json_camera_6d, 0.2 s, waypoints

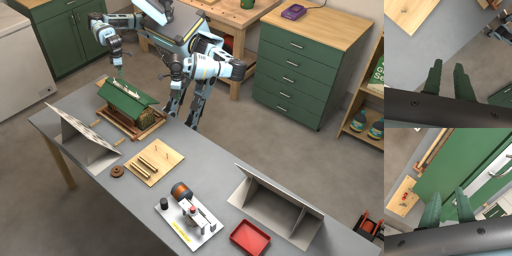R -424 -328 1967, 3 70 71, 19 70 -69, 24. L -70 -164 1731, 3 70 71, 18 -71 69, 20. Base. Camera 1440, -3 -70 -72
{"right": {"position": [-0.424, -0.328, 1.967], "rotation": [0.982, -0.153, 0.113, 0.188, 0.697, -0.692], "gripper": 0.024}, "left": {"position": [-0.070, -0.164, 1.731], "rotation": [-0.984, -0.108, 0.145, 0.178, -0.706, 0.686], "gripper": 0.020}, "base": [0.000, 0.000, 0.000]}

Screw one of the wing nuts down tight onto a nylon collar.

{"right": {"position": [-0.443, -0.340, 1.994], "rotation": [0.941, -0.260, 0.218, 0.339, 0.667, -0.664], "gripper": 0.024}, "left": {"position": [-0.070, -0.165, 1.731], "rotation": [-0.984, -0.108, 0.145, 0.178, -0.705, 0.686], "gripper": 0.020}, "base": [0.000, 0.000, 0.000]}
